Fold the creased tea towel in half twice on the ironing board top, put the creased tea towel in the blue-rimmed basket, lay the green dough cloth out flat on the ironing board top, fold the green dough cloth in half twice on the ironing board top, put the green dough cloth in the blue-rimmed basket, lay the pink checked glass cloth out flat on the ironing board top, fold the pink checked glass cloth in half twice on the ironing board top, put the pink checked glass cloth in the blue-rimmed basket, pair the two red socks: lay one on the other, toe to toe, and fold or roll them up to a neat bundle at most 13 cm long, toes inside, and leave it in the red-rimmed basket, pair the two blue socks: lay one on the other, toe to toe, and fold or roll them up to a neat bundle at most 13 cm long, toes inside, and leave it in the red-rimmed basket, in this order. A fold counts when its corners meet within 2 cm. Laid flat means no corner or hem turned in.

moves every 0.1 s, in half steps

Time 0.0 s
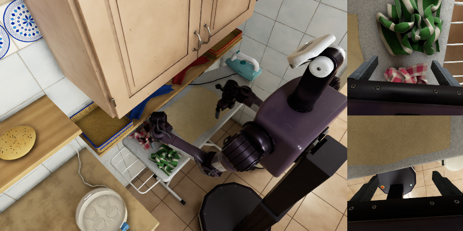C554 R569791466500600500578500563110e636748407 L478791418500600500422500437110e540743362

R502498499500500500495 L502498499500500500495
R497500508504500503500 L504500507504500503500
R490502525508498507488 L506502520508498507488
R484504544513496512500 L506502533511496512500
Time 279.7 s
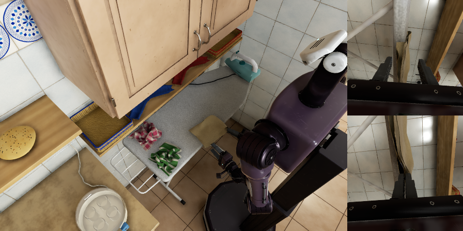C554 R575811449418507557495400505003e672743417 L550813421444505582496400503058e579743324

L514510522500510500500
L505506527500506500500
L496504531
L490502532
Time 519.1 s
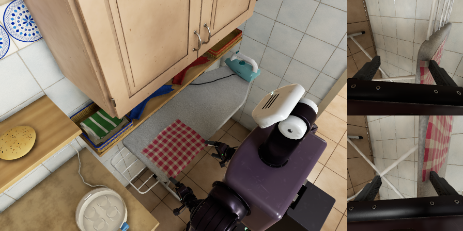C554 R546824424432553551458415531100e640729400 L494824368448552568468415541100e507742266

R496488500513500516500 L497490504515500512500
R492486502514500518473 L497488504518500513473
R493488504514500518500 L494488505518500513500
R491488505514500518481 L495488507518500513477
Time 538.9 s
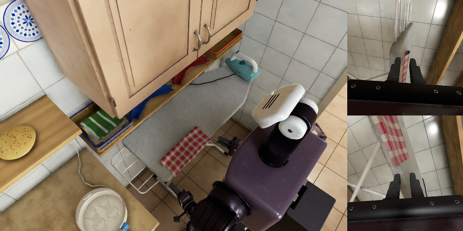C554 R560809431421516560506406534024e646729389 L491809363440517578488401512017e515742262

R504502491474506520500 L496498493501500502500
R504502491475506522500 L496500493
R504502494477506521500 L498500492
R503500492476506519505 L497500490502500499505
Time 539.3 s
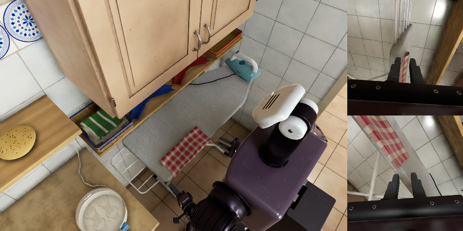C554 R560810430422515560522417551029e646730386 L491809362440516578488401511022e515742261

R503500492474506520500 L496500493
R502502490475506522500 L496500493501500502500
R500502491475506522500 L498500492
R501502493474506520505 L498500492
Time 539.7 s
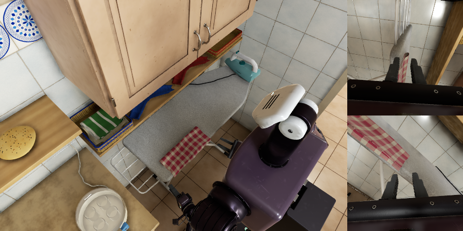C554 R561810428422515561538433564034e646731382 L490809360440515578489401511022e515742261

R501502493476506519500 L496500493
R498500492477506521500 L496500493500500500504
R498500492475506522500 L496500493
R499502494474506520505 L496500493501500502500
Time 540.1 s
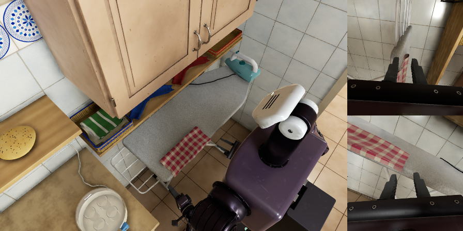C554 R560811427423514562550454573039e646731378 L489809359440515578489401511026e515741260

R499502494476506519500 L498500492
R500502496477506521500 L498500492
R499502494475506522500e494504492 L496500493
R497502495475506522505 L496498493501500502504
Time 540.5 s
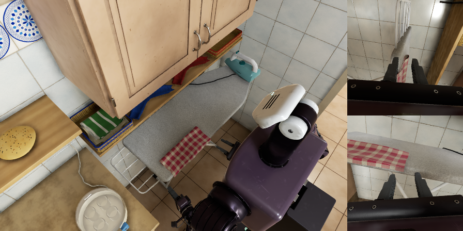C554 R560811426423514563559478577044e645732376 L488809358440515579490401510030e515741259

R498502496475504522500 L496500493
R500502496477504521500 L496500493
R500502496477506521500 L498500492
R498502496477506521500 L499500494
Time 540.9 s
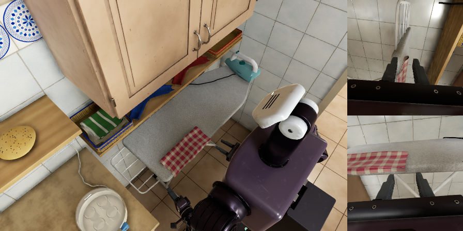C554 R560812425424513563564503577044e644733373 L488809357440514579490401510030e514741259

R498500496486502512500
L499498498
R500500500500500500500
hold
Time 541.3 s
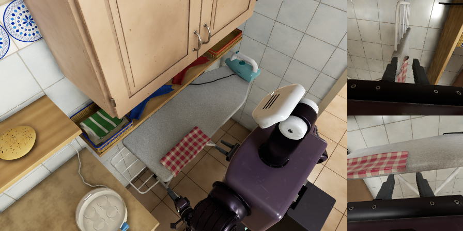C554 R559812425424513563564508576044e644733372 L487809356440514579490401510030e514741259

R499498498498500501500 L501500497
R498498496489502510500 L500500496
R498502496480504519506 L497500495501500502504
R498502496477506521500 L496500493
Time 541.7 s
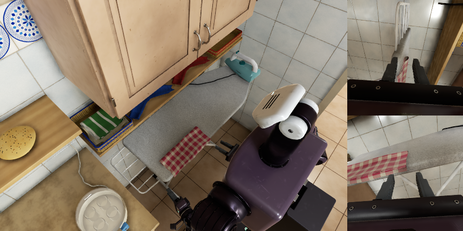C554 R559813425424512564564522573044e643734370 L487809356440513579491401510030e514741259

R498502496477506521500 L496500493
R498502496475506522500 L496500493
R497502499475504522500 L496500493
R497500499477504521500 L498500492
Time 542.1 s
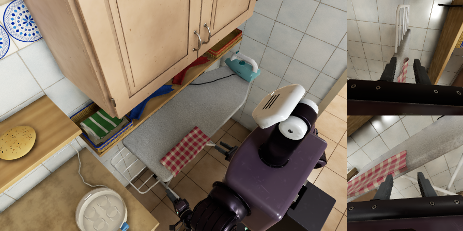C554 R558813425424512564562546564050e642734367 L486809354440513579491401510034e514740258

R497502499477506521500 L499500494501500502505
R497502499475506522500 L497500495
R497502499476504523500 L496500493
R496502500476504523500 L496500493
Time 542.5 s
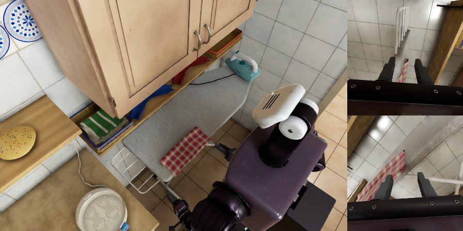C554 R558814425425511565554567551050e641735364 L485810353440513579492401509039e514740258

R495500503477504521500 L498500492
R495500503477504521500 L498500492
R497502504476504523500 L497500495501500502504
R497502504476504523500 L497498495
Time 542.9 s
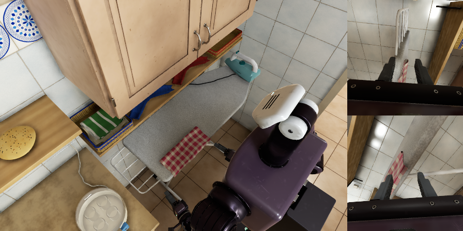C554 R556814426425510566542584535050e639736362 L485810352440512579492401509039e514740257

R495500503477504521500 L497498495
R493500504477504521500 L498500492
R495502503476504523500e492506497 L498500492
R496500505476504523500 L496500493501500502500
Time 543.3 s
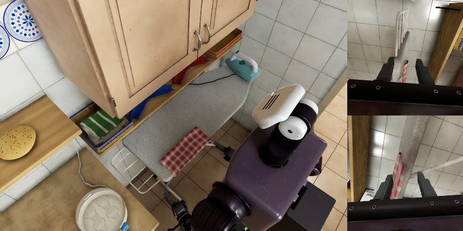C554 R555815427426509566527595517050e637737360 L484810350439512579492401509043e514740256

R494500505478504523500 L496500493501500502507
R492500506477504521500 L499500494
R490500507477504521500 L499500494
R491500509480504519500 L497500495
